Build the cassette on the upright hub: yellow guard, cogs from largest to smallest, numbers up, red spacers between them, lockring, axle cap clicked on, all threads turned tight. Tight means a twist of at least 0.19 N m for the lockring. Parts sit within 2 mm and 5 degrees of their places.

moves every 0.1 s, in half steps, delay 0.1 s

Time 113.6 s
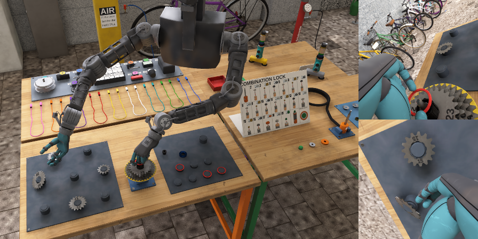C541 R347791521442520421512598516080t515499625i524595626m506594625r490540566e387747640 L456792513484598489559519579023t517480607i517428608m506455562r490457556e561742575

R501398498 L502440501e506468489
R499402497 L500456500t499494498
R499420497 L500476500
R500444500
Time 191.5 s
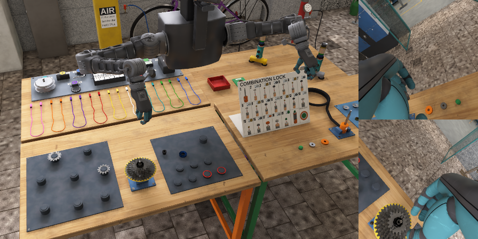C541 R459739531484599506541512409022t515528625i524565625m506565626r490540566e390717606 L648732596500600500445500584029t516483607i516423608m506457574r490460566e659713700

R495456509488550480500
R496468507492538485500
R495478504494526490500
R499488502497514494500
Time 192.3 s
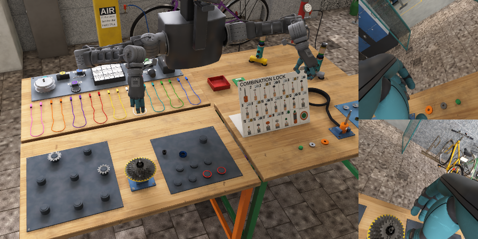C541 R458729533501600500505499400022t515528625i524565625m506565626r490540566e388716608 L648732596501600500445500584029t516483607i516423608m506457574r490460566e659713700

B500500489
B500500476
B500500463
R498500499 B500500452
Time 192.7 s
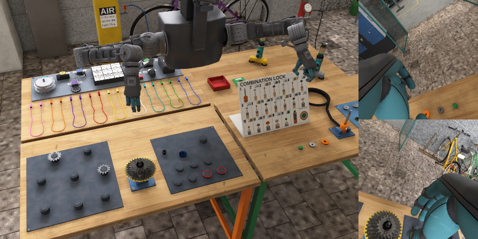C541 R450729537501600500499500400022t515528625i524565625m506565626r490540566e385716616 L643732588501600500450500587029t516483607i516423608m506457574r490460566e660713691

B500500442
B500500433
B500500427
B500500423
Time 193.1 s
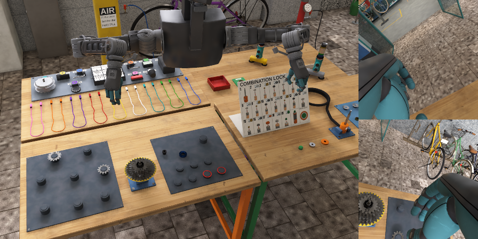C541 R425729552501600499481499402022t515528625i524565625m506565626r490540566e376716642 L625732566501600500467500594029t516483607i516423608m506457574r490460566e661713664

B500500420
B500500420
B500500422
B500500427
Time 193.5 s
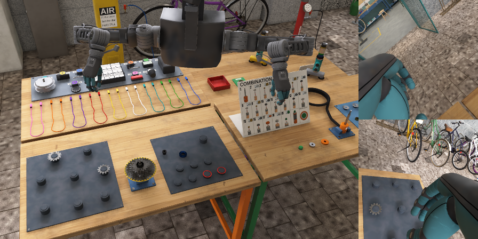C541 R400729576500600499459499409022t515528625i524565625m506565626r490540566e373716675 L598732544501600500490500599029t516483607i516423608m506457574r490460566e655713631

R500500500502500501500 B500500433
B500500441
B500500451
B500500462
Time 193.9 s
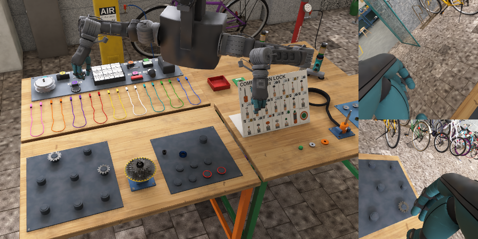C541 R384729598500600500444500417022t515528625i524565625m506565626r490540566e375716700 L574732532501600500507500600029t516483607i516423608m506457574r490460566e645713608

B500500474
B500500487
hold
hold
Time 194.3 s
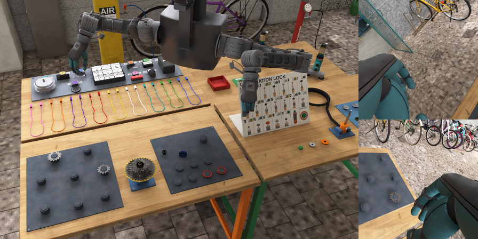C541 R381729605500600500440500420022t515528625i524565625m506565626r490540566e377716707 L567732530501600500512500599029t516483607i516423608m506457574r490460566e642713602

hold
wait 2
Rt500498500i500504501m500499499
Rt499488502i498515503m499489490
Rt499474501i496527502m499481474
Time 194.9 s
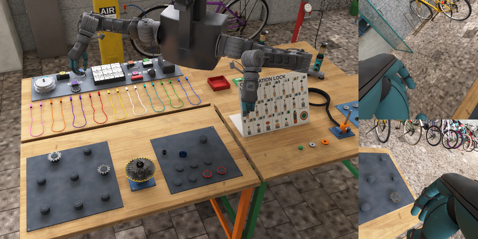C541 R381729604500600500440500420024t515527625i524568626m506564624r490540566e376716706 L567732530501600500512500599029t516483607i516423608m506457574r490460566e642713602

Rt500468499i493531498m500480462
Rt501472497i495524496m501493465
Ri496513497m501499481
Rm500499492
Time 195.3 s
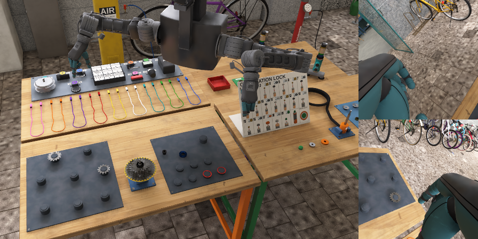C541 R381729604500600500440500420068t515491624i517604625m506544581r490540566e376716706 L567732530501600500512500599029t516483607i516423608m506457574r490460566e642713602

Rm500499495
Ri499501500m500500496
hold
hold
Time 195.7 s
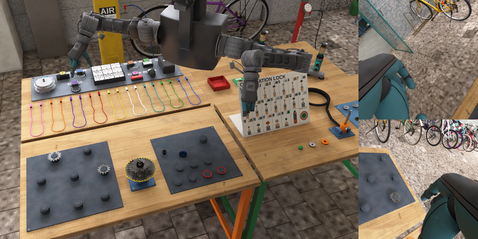C541 R381729604500600500440500420072t515488623i515606623m506543574r490540566e376716706 L567732530501600500512500599029t516483607i516423608m506457574r490460566e642713602

R493516487t500504501i500495501 L492520498
R486536475500498500500t500515501i500488502 L484542496500498500500
R478554464t500516498i500485500 L472570492500496500500
R473562456500498500500t500513495i500486494 L464590490500494500500
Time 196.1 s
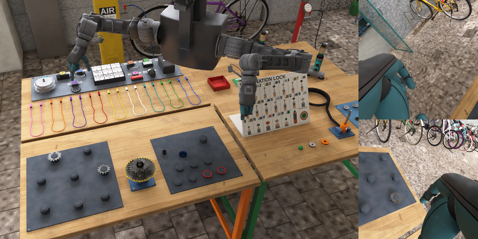C541 R378736600500600500440500420052t515501624i515594625m506544574r490540566e376717705 L564740529501600500511500599029t516483607i516423608m506457574r490460566e641714601

R470574450500496500500t500511488i500487486 L458604489500494500500
R466580444t501510491i500492493 L456606488500494500500
R465584441499496502500t500507499i500495499m500500498r500500499 L458608489499494502500
R464584440499496502500t499502495i500498494m500501500r500500501 L458610489499494502500
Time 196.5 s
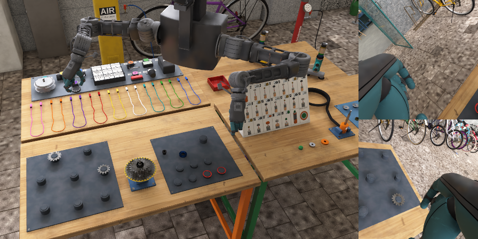C541 R372752589500600501443501418033t516514614i515580616m506544574r490540566e375722698 L556762527501600500506500600029t516483607i516423608m506457574r490460566e638714595

R465586441499496502500t499503496i500499498m500500499r499500500 L456610488500494500500e465496455
R465586441498496499500t500507495i501495499m500500498r500500498e500526457 L456608488500494500500e457498448
R465584441498496499500t500499500i500501499m500500501r501500500e502524454 L458606485499492502500
R464582440499496502500t500501500i500496497m500500499r500500499e506532446 L458610489499492502500
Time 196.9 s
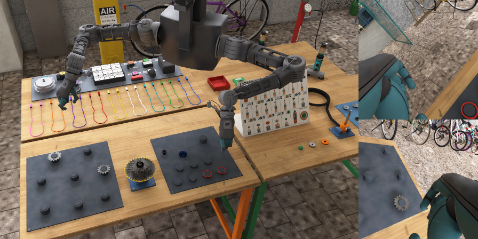C541 R364769576501600500445501416026t515519610i516576613m506544573r490540565e375728688 L547785524500600500501500600029t516483607i516423608m506457574r490460566e629715584

R464586440499496502500t500496500i500503500m500500502r500500501e508536446 L455610490500494500500
R465584441t500503498i500497500m500500499r500500499e512536443 L458606489500494500500
R464582440497496501500t500498500i500502499m500500501r500500501e515536438 L458604489499494502500
R465584441t500503500i500497498m500500498r500500499 L464596490499494502500
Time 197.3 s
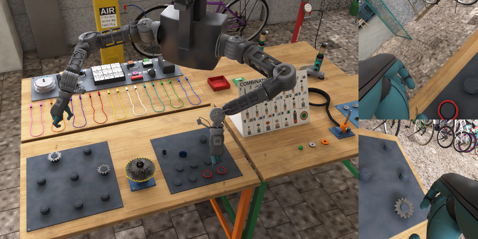C541 R357787564501600500447501415027t515518609i516576611m506544573r490540565e377736675 L538807522500600500496500600029t516483607i516423608m506457574r490460566e616720573

R465584441499496502500t501506500i501494498m500500497r500500497 L476576494
R465582441499496502500t501506499i501495498 L488552496
R470574446t501504497i501497497m500500497r500500497 L498526499
R473566452499498502500t500491500i499510502m500500504r500500504 L500508500
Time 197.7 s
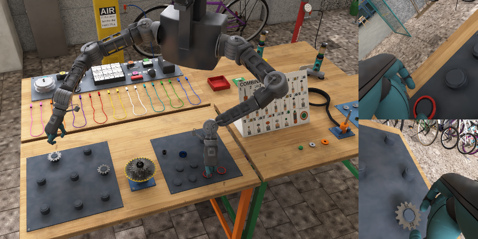C541 R350804552500600500450501414019t516523608i517571608m506544570r490540562e383743660 L535819521500600500495500600029t516483607i516423608m506457574r490460566e609726570

R478552461499498502500t499488504i498512506 L500500500
R482540470m500500504
R489522483i499504503
Rt499498502i500501501
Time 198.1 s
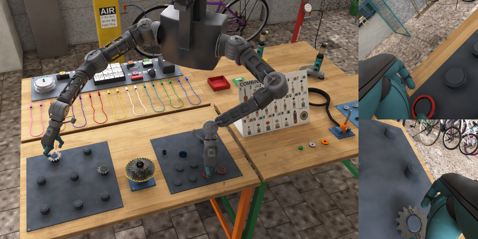C541 R346813546500600500451500413037t515512612i515583614m506544574r490540566e390747650 L535819521500600500495500600029t516483607i516423608m506457574r490460566e609726570

hold
Rt500499501
R500502500
R498510499498498499500 L503510499
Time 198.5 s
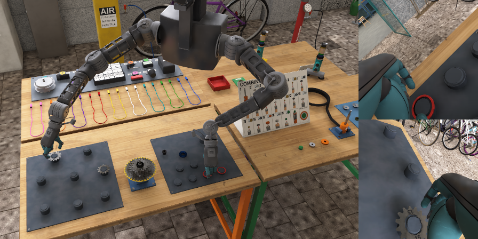C541 R346813546500600500451500413038t515510614i515583614m506544574r490540566e390747650 L535819521500600500495500600029t516483607i516423608m506457574r490460566e609726570

R496520498497496501500 L504520502
R496520500 L504524502
R500516500 L504522502t501495500i501505500
L502516501
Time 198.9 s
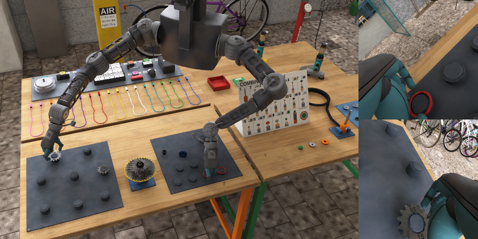C541 R345817545499600499452499412038t515510614i515583614m506544574r490540566e391748649 L535823521500600500495500600027t516482607i516424608m506457574r490460566e609728570

L500510500i501505500
Lt500497500i500505500
Lt499500499i500502499
Lt500497499i501504499m500500498r500500498
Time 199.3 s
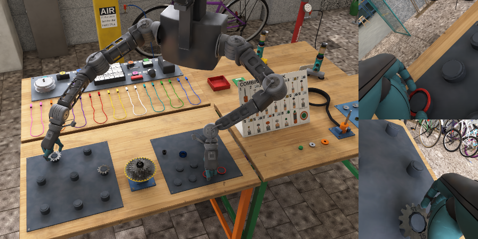C541 R345817545499600499452499412038t515510614i515583614m506544574r490540566e391748649 L535824521500600500495500600023t516480607i517428608m506457574r490460566e609728570

Li501504498m500500497r500500497
Lt501494499i501505499m500500497r500500497
Lt500494498i500506498m500500497r500500497
L499498502m500500497r500500497
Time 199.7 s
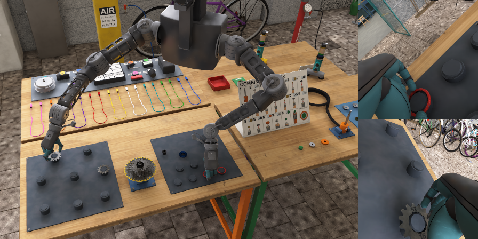C541 R345817545499600499452499412038t515510614i515583614m506544574r490540566e391748649 L535824521500600500495500600023t517480607i517428607m506457570r490460562e609728570

L501492503m500500497r500500497
L500482500
L501474498i501507498m500500497r500499497e506482501
L501468498
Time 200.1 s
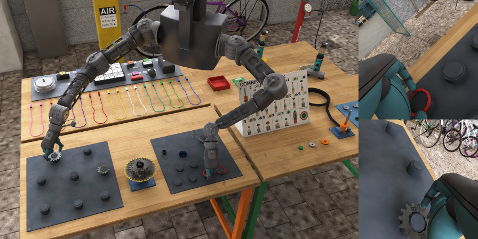C541 R345817545499600499452499412038t515510614i515583614m506544574r490540566e391748649 L535821522500600500495500600023t517480607i517428608m506457567r490459559e609727570

Ri500500501 L500466500m500500497r500499498
L500478500
Lm500499498r500499499
hold
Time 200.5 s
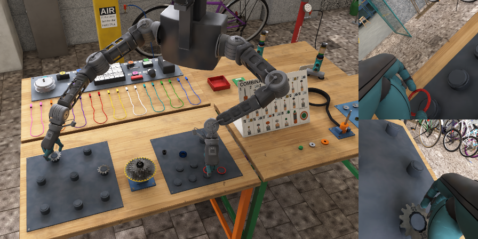C541 R345817545499600499452499412038t515510614i515583615m506544574r490540566e391748649 L535817521500600500495500600023t517480607i517428608m506456564r490458557e611725570

hold
R500498500 L482492500498502499500
R500496500i500500499 L460482499497506501500
R498494499 L432472496494512503500
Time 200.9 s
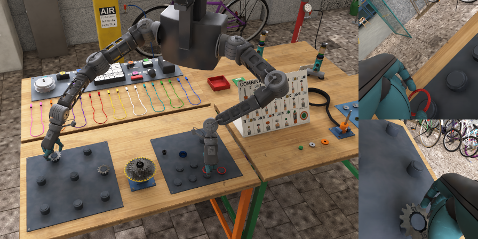C541 R345817545499600499452499412038t515510614i515583615m506544574r490540566e391748649 L532815521500600499497501600023t517480607i517428608m506456563r490457556e609724569

R497498496 L415466494491514504500e451494477
R499502497 L402460493491516504500e440490473
R499506497 L395454492491518504500e439486475
L395456494491518504500e435492477
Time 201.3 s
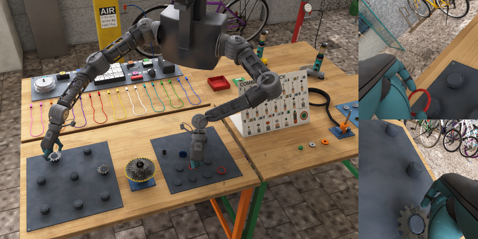C541 R345817545499600499452499412038t515510614i515583614m506544574r490540566e391748648 L512807520496600493508507599023t517480607i517428608m506456563r490457556e598723564

L395456494491518504500e432492480
L395456494490516506500e432488482
L395454494490518506500
L395456494488518505500
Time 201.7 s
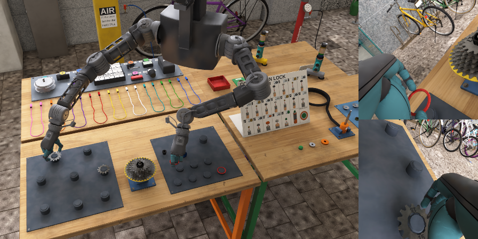C541 R345817545499600499452499412038t515510614i515583614m506544574r490540566e391748648 L490798518492599487520514597023t517480607i517428608m506456563r490457556e583721561

L395456492489518503500
L395458494491518504500e426490495
L397458493491516504500e430488499
L408474494491514504500e431496502
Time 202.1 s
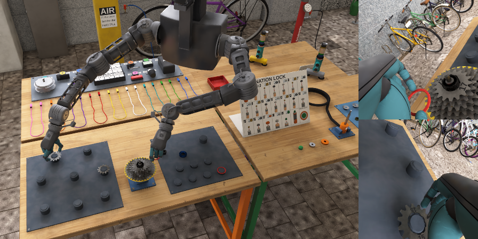C541 R345817545499600499452499412038t515510614i515583614m506544574r490540566e391748648 L468789517487597482531522592023t517480607i517428608m506456563r490457556e568719560

L423492496491512504500
L454516496494508503500
L485532499
L500528500
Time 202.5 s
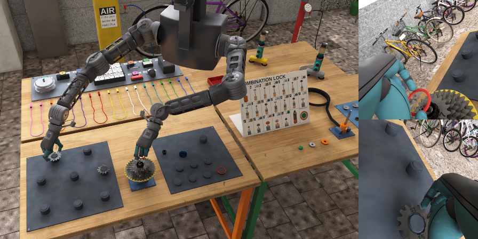C541 R345817545499600499452499412038t515510614i515583614m506544574r490540566e391749648 L457791516484596479536526589023t517480607i517428608m506456563r490457556e560722561

hold
hold
hold
hold
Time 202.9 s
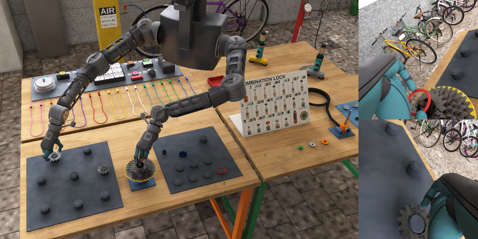C541 R345817545499600499452499412038t515510614i515583614m506544574r490540566e391748648 L457792516484596478536526589023t517480607i517428608m506456563r490457556e560723561

hold
R500502500 L499514497503500499500
L499526493504500497500
L497528492
L497518494
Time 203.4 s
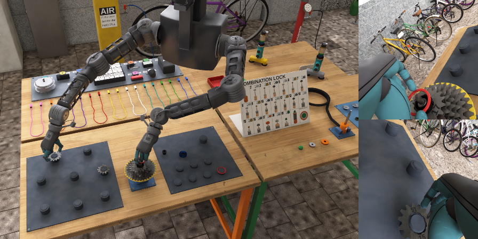C541 R345817545499600499452499412038t515510614i515583614m506544574r490540566e391749648 L457796515485597480536524590023t517480607i517428608m506456563r490457556e558725561

L497510496
hold
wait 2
R500502500 L498502499
R500504500 L497504496501500498500e488496501
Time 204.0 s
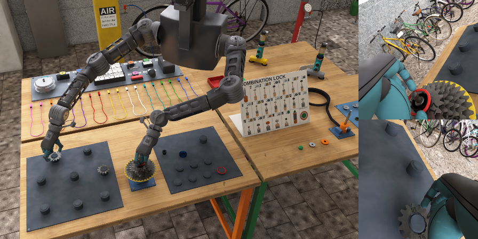C541 R345817545499600499452499412038t515510614i515583614m506544574r490540566e391749648 L457798514485597480537524590023t517480607i517428608m506456563r490457556e558726561

L497504496
L498502495
Rt500501500 L499504493
Ri500500501 L498502495
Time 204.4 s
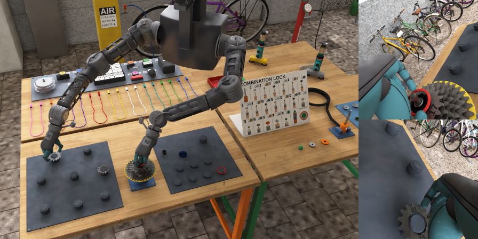C541 R345818545499600499452499412038t515510614i515583614m506544574r490540566e392749647 L456798513486597480537524590023t517480607i517428608m506456563r490457556e556725561

hold
hold
Rt500501500i500498500 L498500495511498497500
Rt500505500i500495500m500500499r500500499 L498502495522498493500
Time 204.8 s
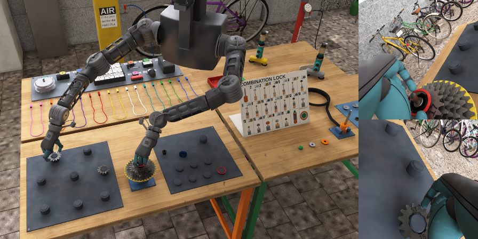C541 R345817545499600499452498412038t515511614i515583615m506544574r490540566e392749648 L456799513486597481537523590023t517480607i517428608m506456563r490457556e556725561

Rt500506499i501494499m500500497r500500497 L498502495526498489500
L498502495525500491500
Ri501494499m500500497r500500497 L499500497517500493500
Rt501506500m500500497r500500497 L500500500t500496499i501505499
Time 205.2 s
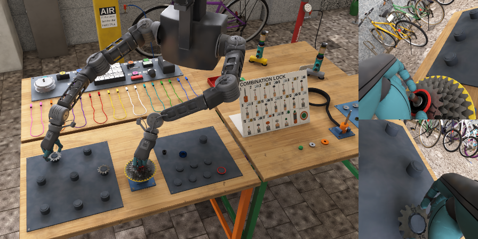C541 R345817545499600499452499412036t515512613i515582614m506544572r490540564e392749647 L456800513493600499537504593023t517480607i517428608m506456563r490457556e552725562

R502500501t501507500i501493499m500500497r500500497 L501502503t500499500i500502500
R502498501 L501506503t500501500i500499500
R500494500t500508499i501492499m500500497r500501497 Lt499503500i499497500
R500486500 Lt499505500i500495499
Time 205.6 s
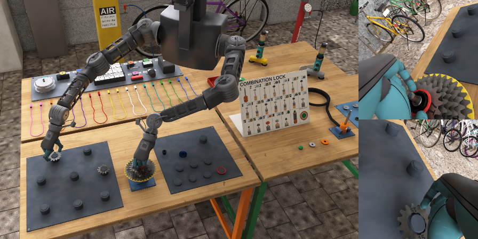C541 R345817545499600499452499412036t516512614i515582614m506544568r490540560e391748648 L456800513493600500537503593024t517480607i516428608m506456563r490457556e552725562

R500478500m500500497r500501497 Lt499503500i499495499m500501503r500501503
R497472501 L500496500t500501500m500500506r500501505
R498466499i501492498m500501497r500501498 L500484500i500499500m500500506r500502506e503484499
R500466500 L500468500m500500506r500501505
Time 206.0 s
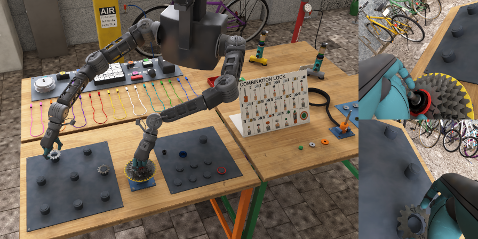C541 R345813545499600499452499412036t515512614i515582614m506544565r490542557e390747650 L456800514493600500537503593030t516484607i516422607m506456567r490459560e552724562

R501476498 L501448498m500501505r500501504
L507440499500498500500m500500504r500500503
L537456506500488500500
Re500500500 L574484510501478498500e559476491
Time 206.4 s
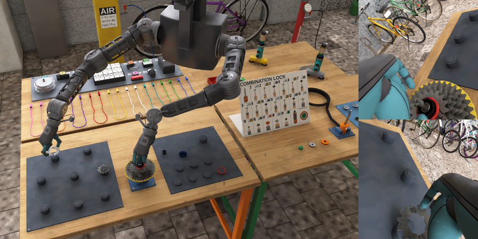C541 R345809545499600499452499412036t515512614i515582614m506545563r490542556e389745650 L457789514493600499536503593030t516484607i516422608m506456574r490460565e557719561

L596510515501474498500e570482492
L603524516501472498500
L603532516503470499500
L605534515504470497500
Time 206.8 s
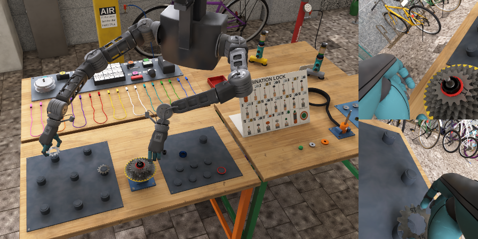C541 R345808545499600499452499412036t515512614i515582614m506545563r490542556e389745650 L477792516494600498517503599030t516484607i516422608m506456574r490460566e572717560

L605534515502470496500e566506503
L603534514502470496500e564502507
L603532516502470496500e562506510
L603532516502470496500e561506512
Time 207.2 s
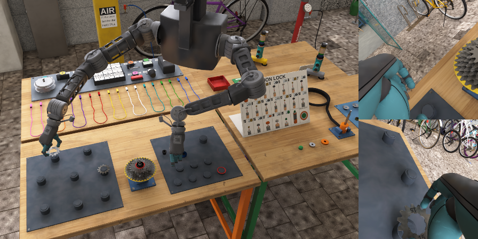C541 R345809545499600499452499412036t515512614i515582614m506545563r490542556e389746650 L499798519496600499495501600030t516484607i516422608m506456574r490460566e586719561

L604534517501470498500
L603532514501470498500
L603534514504470497500
L603532514504472497500e556510523
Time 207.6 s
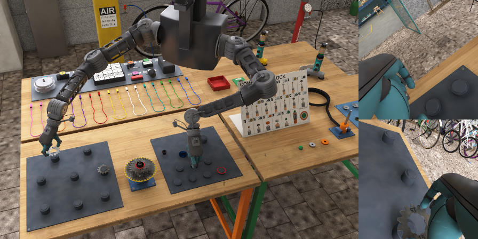C541 R345809545499600499452499412036t515512614i515582614m506545563r490542556e389746650 L521805523498600499474501596030t516484607i516422608m506456574r490460566e599721565

L603532514501472498500e557504525
L603532516501470498500
L596532515501472498500
L587532512502476496500
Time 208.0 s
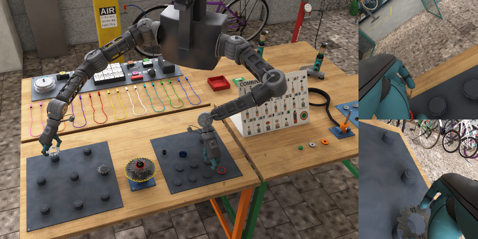C541 R345809545499600499452499412036t515512614i515582614m506545563r490542556e389745650 L542812526499600499454500589030t516484607i516422608m506456574r490460566e611723571

L559534508501484498500
L529532504500490500500
L508522502
hold
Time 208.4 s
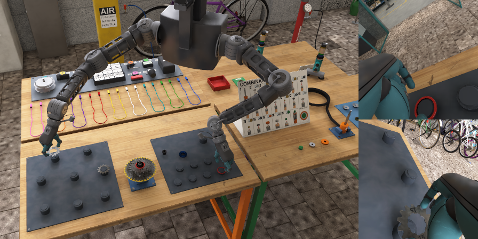C541 R345809545499600499452499412036t515512614i515582614m506545563r490542556e389745650 L553818527500600500445500583030t516484607i516422608m506456574r490460566e615726573

hold
hold
hold
R521494495498498499500 L500510500
R547490488e491494513 L500520500e490502493
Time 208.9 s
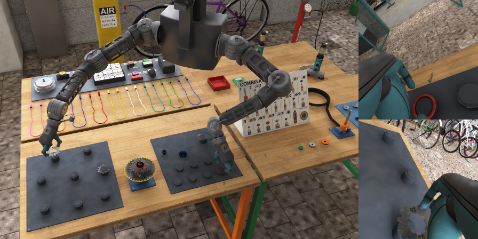C541 R345809545499600499452499412036t515512614i515582614m506545563r490542556e388745651 L553819527500600500445500583030t516484607i516422608m506456574r490460566e614726573

R573484482498498499500 L502526501501500498500
R587480476497498501500 L502522501t500495499i500505500
R603476473497496501500 L499516502
R610476472498496499500 L502510501t501495500i501505500
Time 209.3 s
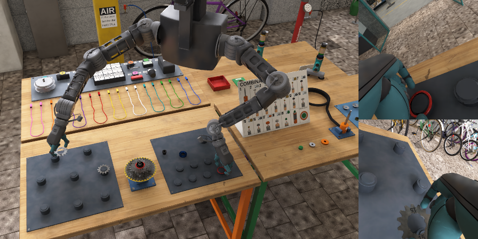C541 R361805540499600497454497411036t515512614i515582614m506545563r490542556e387745653 L553824528500600500445500583026t516481607i516425608m506456574r490460566e612727572

R612474471498496499500 L501504498i501505500
R613474469496496500500 Lt500502500i500501500
R613474469e513496475 Lt500499499i500503499m500500499r500500499
R611476470498496499500 Lt499497499m500500497r500500497
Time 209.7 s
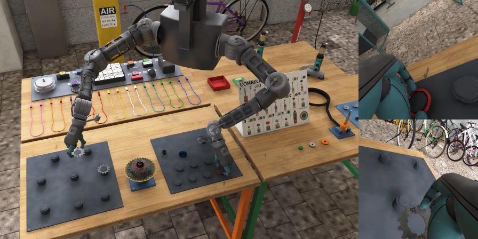C541 R384800534499600494456494410036t515512614i515582614m506545563r490542556e389746649 L553824527500600500445500583024t517481607i517428608m506456574r490460566e612727572

R611474470498496499500 L499502502t500496499i501503499
R612474471497496501500 Li501504499m500500497r500500497
R612474471497496501500 L502496501t500496499m500500497r500500497
R612474471497496501500 L500492500i500506499m500500497
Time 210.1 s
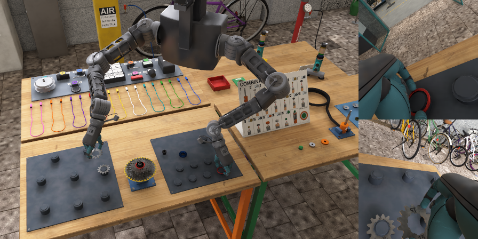C541 R408794528499600492458493409036t515512614i515582614m506545563r490542556e395746641 L553824528501600500445500583023t517480606i517427607m506456570r490460562e612727572

R612474471496496500500e539498453 L500482500t500494499i500507498m500500497r500500497
R613474469496496500500e543494453 L500474500
R611474470497496501500e549494449 L500468500t500493498i501508497m500500497r500499497
R611476470497496501500e556498450 L500468500
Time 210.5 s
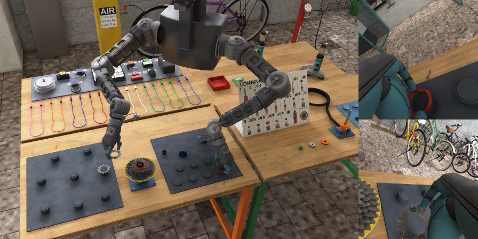C541 R431789521499599490461490408036t515512614i515582614m506545563r490542556e404746631 L553820528500600500445500583023t516480607i517428608m506456567r490459559e614725572

R608482471497496501500e557494451 L500478500i501508498m500500497
R600490473497496501500 Lm500499498r500499499
R571506481498498499500
R541520490 L500500500
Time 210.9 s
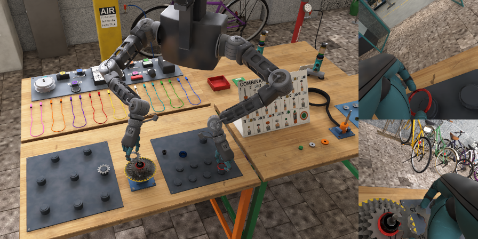C541 R452786515499599488464489408036t515512614i515582614m506545563r490542556e415745622 L553817528500600500445500583023t516480607i517428608m506455563r490458557e615724573

R515516497498500499500
R504506500
hold
hold
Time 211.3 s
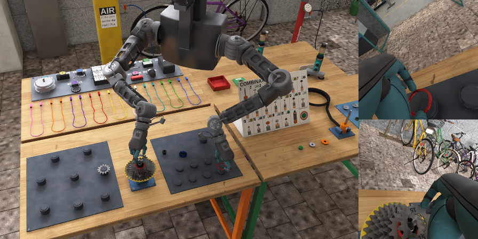C541 R456788515499599487463488408036t515512614i515582614m506545563r490542556e417746622 L553817528500600500445500583023t516480607i517428608m506455563r490458556e615724573

R498514499498500499500
R498528499497500496500
R496532498
R497522496499500497500
